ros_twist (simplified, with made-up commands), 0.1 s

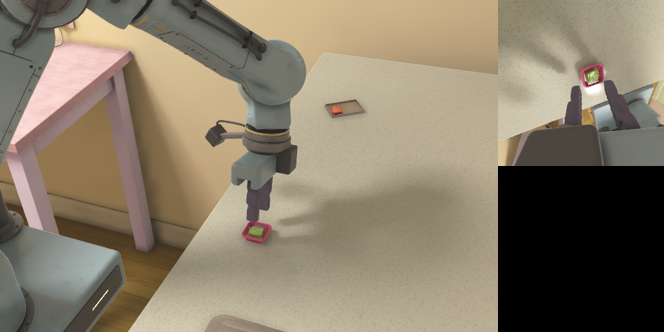R 433 252 42, 0 -26 -96, -1 -96 26, 32. Base. Camera 719 -412 634, -34 74 -59, 92 38 -5

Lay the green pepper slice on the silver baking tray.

twist: {linear: {x: 0.003, y: -0.007, z: -0.025}, angular: {x: 0.00, y: 0.00, z: 0.00}}
gripper: {position: 0.032}
cmd_vel: {linear: {x: 0.000, y: 0.000}, angular: {z: 0.00}}
